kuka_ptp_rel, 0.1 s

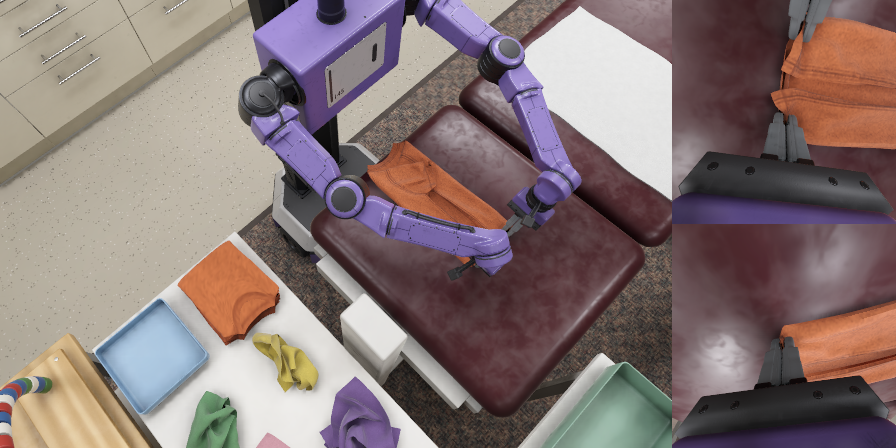R joints 69 4 121 39 -78 -108 -26, 633 -56 785, -8 21 -97, -100 1 9, 6. L joints 77 13 95 43 72 92 -91, 635 71 786, -8 -34 -94, -100 1 8, 6. Torso joints 678. Base. Camera 721 -583 2024, -31 25 -92, 69 72 -4

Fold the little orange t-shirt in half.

R: PTP_REL {A1 0.02, A2 -0.03, A3 -0.01, A4 -0.11, A5 -0.06, A6 0.17, A7 -0.17}
R: GRIP(0.0)
L: PTP_REL {A1 0.00, A2 -0.05, A3 0.00, A4 -0.09, A5 0.01, A6 0.01, A7 -0.05}
L: GRIP(6.7)
